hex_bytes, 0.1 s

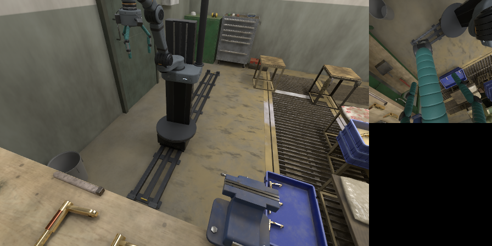R -246 309 927, 0 100 -1, 17 1 98, 128. Base. Camera 1449, 3 64 76, 100 -4 0

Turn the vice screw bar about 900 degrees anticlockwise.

8008008008008008000008FB7D7888
